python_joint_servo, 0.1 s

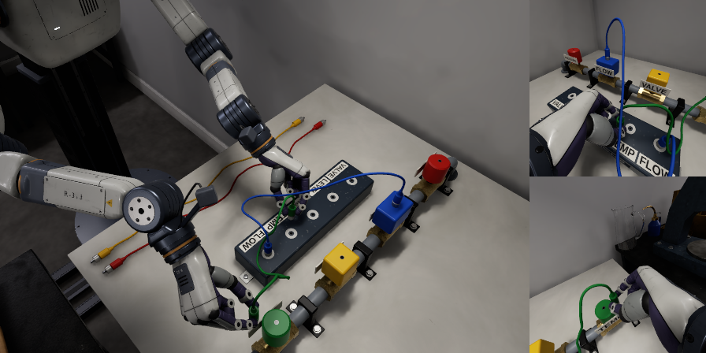R joints 69 27 -60 54 25 -49 107, 852 -270 186, 60 39 -69, 55 -84 0, 3, tips 15 35 124, 15 61 125, 7 45 63, -10 43 56, -22 42 51. L joints 50 -1 -42 62 -1 -62 94, 759 -16 98, 38 -47 -80, -78 -62 0, 3, tips 15 -35 124, 16 -61 125, 7 -45 63, -10 -43 56, -22 -42 51. Torso joints 723. Base. Camera 1020 -456 807, -39 52 -76, 80 60 0
right.servo_j([1.196, 0.467, -1.047, 0.936, 0.431, -0.859, 1.874])
right.gripper.move(0.003)
right.move_thumb(0.015, 0.035, 0.124)
right.move_index(0.015, 0.061, 0.125)
right.move_middle(0.007, 0.045, 0.063)
right.move_ring(-0.010, 0.043, 0.056)
right.move_little(-0.022, 0.042, 0.051)
left.servo_j([0.871, -0.019, -0.734, 1.079, -0.024, -1.083, 1.640])
left.gripper.move(0.003)
left.move_thumb(0.015, -0.035, 0.124)
left.move_index(0.016, -0.061, 0.125)
left.move_middle(0.007, -0.045, 0.063)
left.move_ring(-0.010, -0.043, 0.056)
left.move_little(-0.022, -0.042, 0.051)
torso.move(0.723)
base.move(0.000, 0.000, 0.000)

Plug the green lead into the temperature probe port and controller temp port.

right.servo_j([1.215, 0.414, -1.048, 0.850, 0.439, -0.832, 1.855])
right.gripper.move(0.000)
right.move_thumb(0.018, 0.048, 0.120)
right.move_index(0.017, 0.048, 0.121)
right.move_ring(-0.010, 0.044, 0.056)
left.servo_j([0.902, -0.038, -0.757, 1.018, -0.016, -1.059, 1.660])
left.gripper.move(0.000)
left.move_thumb(0.017, -0.047, 0.120)
left.move_index(0.017, -0.049, 0.121)
left.move_ring(-0.010, -0.043, 0.055)
